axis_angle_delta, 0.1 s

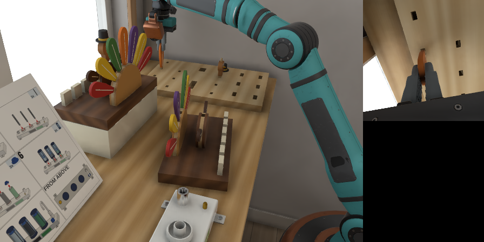R 888 -358 117, 0 0 -100, -100 -2 0, 7. Base. Camera 395 855 554, 27 -82 -51, -95 -33 3

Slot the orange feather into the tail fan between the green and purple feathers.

position: 0.0 0.0 1.0; rotation: -0.47 -0.88 0.08 0.1; gripper: 0.0
base: 0.0 0.0 0.0
